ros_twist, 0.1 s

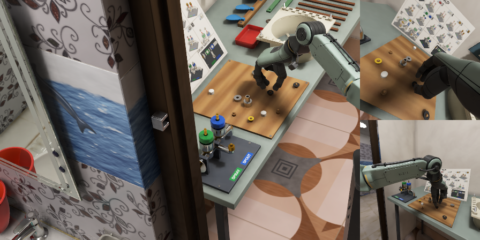R 443 345 43, 0 0 -100, 40 92 0, 19, tips 20 38 147, 30 78 149, 8 75 149, -13 48 79. Camera -1084 283 1347, 71 18 -68, 15 -98 -10

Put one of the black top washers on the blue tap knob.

twist: {linear: {x: 0.000, y: 0.000, z: -0.031}, angular: {x: 0.00, y: 0.00, z: 0.00}}
gripper: {position: 0.023}
thumb: {thumb_x: -0.009, thumb_y: -0.074, thumb_z: 0.025}
index: {index_x: -0.003, index_y: 0.021, index_z: 0.017}
middle: {middle_x: 0.000, middle_y: 0.049, middle_z: 0.018}
ring: {ring_x: 0.000, ring_y: 0.000, ring_z: 0.017}
